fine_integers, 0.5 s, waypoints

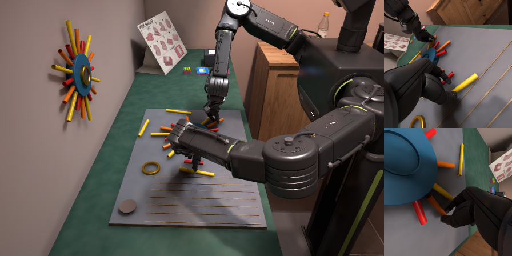R 403 -162 36, -42 -4 -91, 60 -77 -24, 0, tips 12 32 105, 13 50 105, 5 37 56, -8 35 50, -18 34 45. L 479 123 46, -1 0 -100, 22 97 0, 10, tips 12 -24 104, 13 -56 105, 6 -36 62, -8 -34 55, -18 -32 50. Base. Camera 480 808 635, 2 -84 -55, -100 -2 0
40291,-16193,3604,-27852,-10284,6329,0,1213,3203,10471,1332,4976,10499,504,3749,5592,-826,3518,5007,-1810,3366,4548,47933,12297,4628,-3526,-31150,-29,953,1220,-2371,10427,1284,-5551,10548,555,-3617,6247,-844,-3354,5538,-1820,-3227,4995,0,0,0

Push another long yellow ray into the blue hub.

40292,-16156,3378,-27783,-10238,6331,0,1314,3702,10271,1432,4575,10399,504,3650,5691,-826,3518,5107,-1787,3367,4549,47964,12396,4409,-3847,-31127,-38,1020,1234,-2425,10429,1278,-5548,10545,551,-3609,6247,-852,-3391,5477,-1782,-3244,4913,-6,12,1
